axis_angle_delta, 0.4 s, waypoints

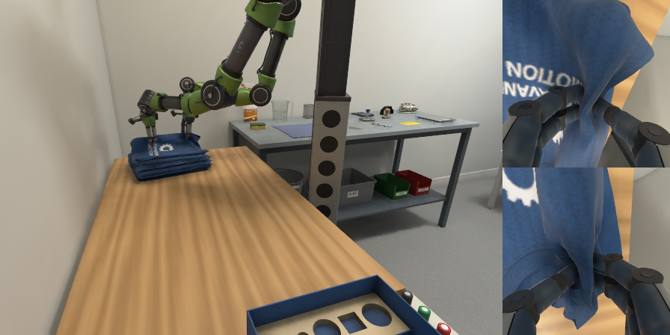R 552 -145 930, 28 -17 -94, 53 -79 30, 5, tips 0 -13 145, 12 9 147, -12 8 148. L 681 -37 930, 15 -27 -95, 63 -72 30, 5, tips 0 12 145, 12 -10 147, -12 -10 147. Base. Camera -36 1163 1284, 18 -92 -35, -98 -19 0

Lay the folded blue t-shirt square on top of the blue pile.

right position: 3.1 -3.9 0.0; rotation: -0.84 -0.55 0.01 1.9; gripper: 0.0; thumb: 0.0 2.3 -1.2; index: 0.0 -1.8 -0.9; middle: 0.0 -2.1 -1.1
left position: 3.1 -3.7 0.0; rotation: 0.08 -0.94 0.33 9.4; gripper: 0.0; thumb: 0.0 -2.2 -1.1; index: 0.0 2.0 -0.9; middle: 0.0 1.8 -0.8
base: 0.0 0.0 0.0
